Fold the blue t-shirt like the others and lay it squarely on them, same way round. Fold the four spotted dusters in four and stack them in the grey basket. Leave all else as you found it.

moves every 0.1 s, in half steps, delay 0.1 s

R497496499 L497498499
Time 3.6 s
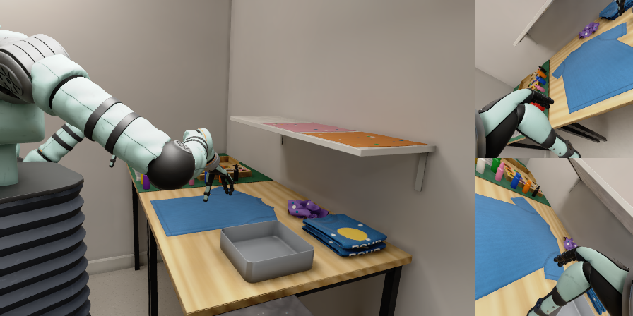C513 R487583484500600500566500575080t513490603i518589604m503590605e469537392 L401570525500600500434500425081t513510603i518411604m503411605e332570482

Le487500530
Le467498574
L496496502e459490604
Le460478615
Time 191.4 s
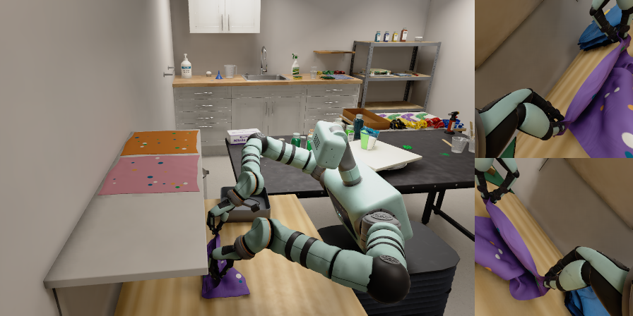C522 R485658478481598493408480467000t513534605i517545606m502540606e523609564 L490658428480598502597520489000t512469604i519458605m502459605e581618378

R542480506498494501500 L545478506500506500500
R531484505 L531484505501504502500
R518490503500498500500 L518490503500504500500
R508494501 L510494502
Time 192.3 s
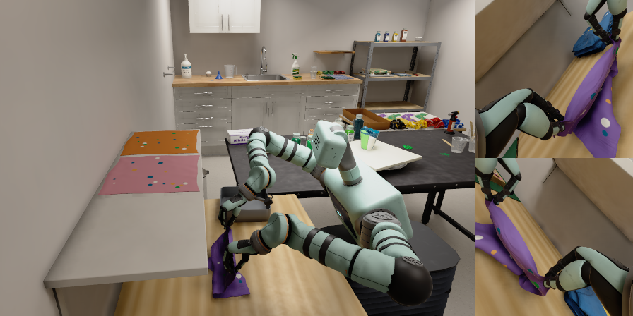C522 R492655479481598492409479464000t513534605i517545606m502540606e524605565 L498655428480598502597521485000t512469604i519458605m502459605e587617376

R504476502e501496502 L503474503501500502500e497488503
R505462503500500503500e506488500 L504460502e500474503
R505450503e508476501 L507450502498500501500e500466503
R505444503e511472501 L507444502498500501500e498464504
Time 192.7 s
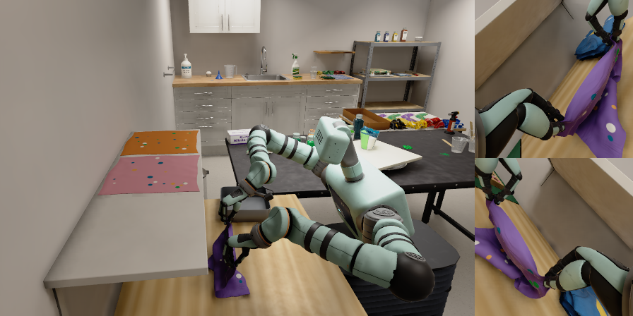C522 R492647479479598492409478464000t513534605i517545606m502540606e526601566 L498647428479598503597522486000t512469604i519458605m502459605e588611377

R503452503e510474499 L503452503e497464505
R500464503e510478499 L500464503e497468505
R498470501e509480498 L500468503e495474504
R501462502e511474498 L501462502e500466506
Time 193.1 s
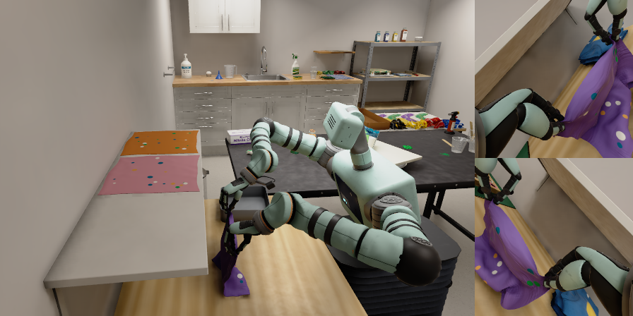C522 R492638479480598492409478464000t513534605i517545606m502540606e529594566 L498638429479598503597522485000t512469604i519458605m502459605e589604378

R504462502e511474498 L503462500e500466506
R503468503e510480499 L503466503e497472505
R500464503e511476498 L500462503e498468507
R501464502e511476498 L500462503e498470507
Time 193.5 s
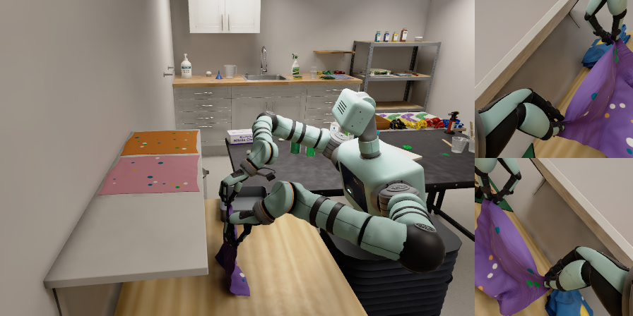C522 R492630479480598492409478464000t513534605i517545606m502540606e532587566 L498630428478598503597522485000t512469604i519458605m502459605e590596379

R501466502e510478497 L501466502e498472504
R501466502e511478498 L501468502e498474507
R503460503e511476498 L501460502e498470507
R503464503e511478498 L501462504e497472508
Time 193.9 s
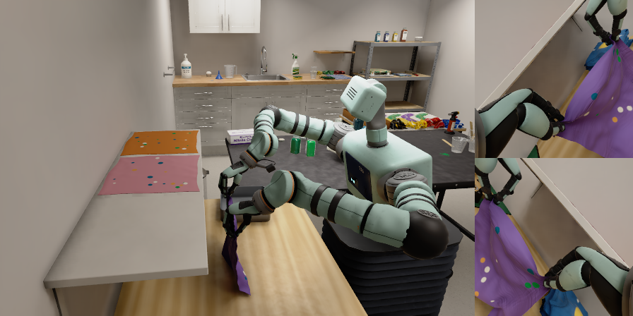C522 R492622479480598492409478464000t513534605i517545606m502540606e535581565 L498622428478598503597522485000t512469604i519458605m502459605e590589380

R500464503e510482497 L500464503e497474508
R498464501e512482495 L500464503e497474508
R500472503e510486497 L501470502e497478508
R500480503e509492495 L501478502e497482508
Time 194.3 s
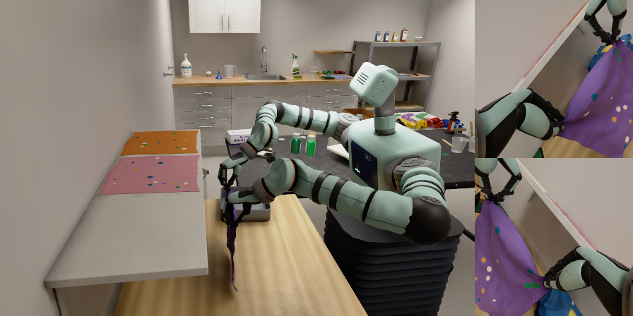C522 R492615479480598492409478464000t513534605i517545606m502540606e537576565 L498616428479598503597522485000t512469604i519458605m502459605e591582381

Re502510496 L500490503500500500500e494498508
R500498503499500498500 L498498501e493506504
Le496510501
L500494503500500500500
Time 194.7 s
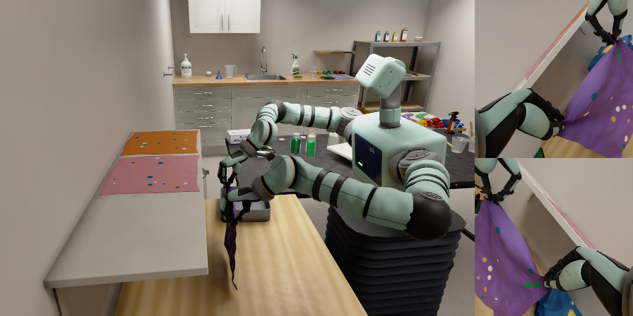C522 R491615479481598492409479464000t513534605i517545606m502540606e538578565 L497616428479598503597521486000t512469604i519458605m502459605e590583382

hold
hold
hold
hold
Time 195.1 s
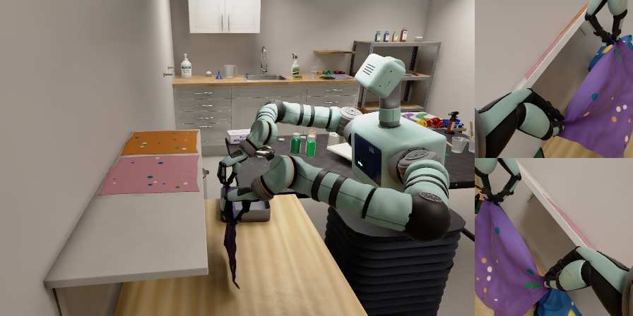C522 R492615479481598492409479464000t513534605i517545606m502540606e538577565 L497615428479598503597521486000t512469604i519458605m502459605e590582382

hold
hold
hold
L504494502
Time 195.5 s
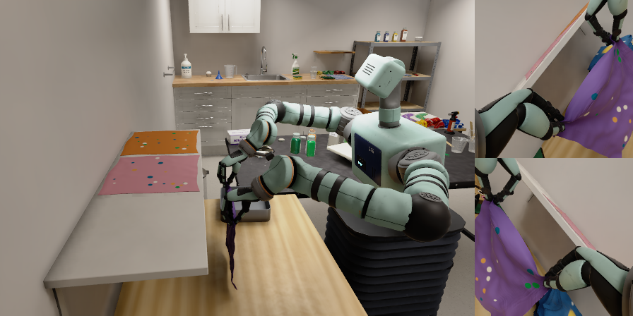C522 R491615479481598492409479464000t513534605i517545606m502540606e538577565 L497615428479598503597521486000t512469604i519458605m502459605e590582382

hold
hold
hold
hold
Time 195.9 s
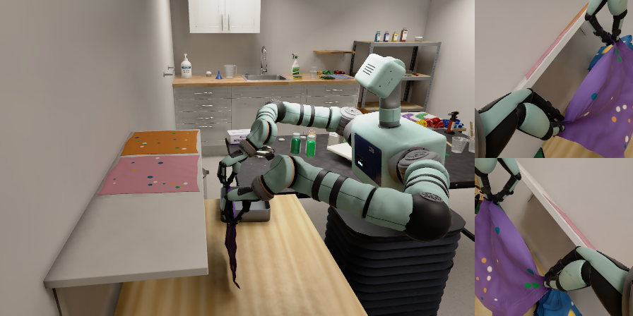C522 R492615479481598492409479464000t513534605i517545606m502540606e538577565 L497615428479598503597521486000t512469604i519458605m502459605e591582382

hold
hold
hold
hold
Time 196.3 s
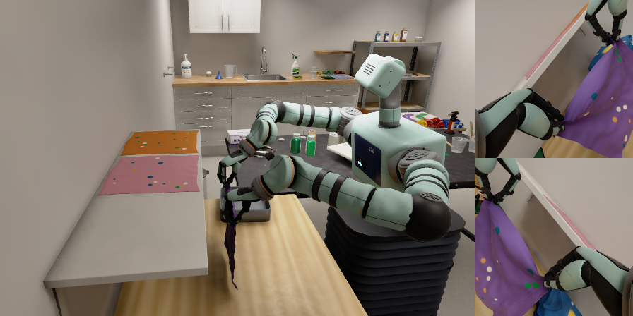C522 R492615479481598492409479464000t513534605i517545606m502540606e538577565 L497615428479598503597521486000t512469604i519458605m502459605e591582382

hold
hold
hold
hold
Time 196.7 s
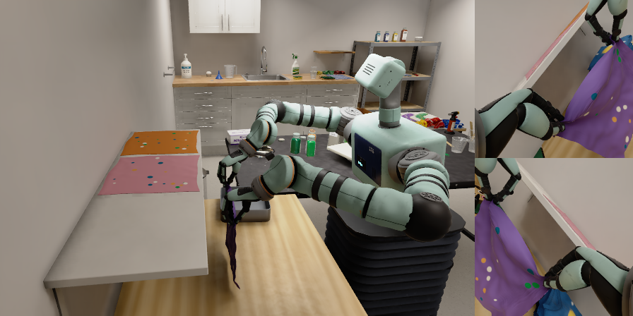C522 R492615479481598492409479464000t513534605i517545606m502540606e538577565 L497615428479598503597521486000t512469604i519458605m502459605e591582382

hold
hold
hold
hold
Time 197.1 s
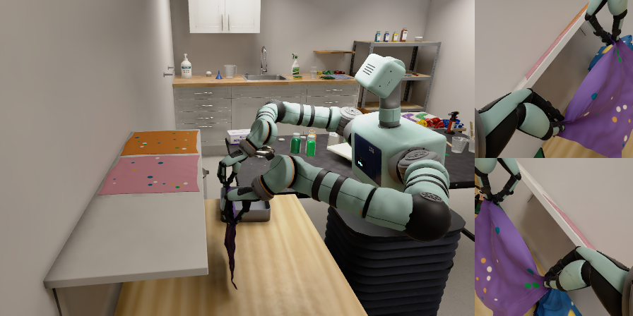C522 R492615479481598492409479464000t513534605i517545606m502540606e538577565 L497615428479598503597521486000t512469604i519458605m502459605e591582382

hold
hold
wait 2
R504502502502500499500 L503502503499500498500
R505510503 L505508503499500496500
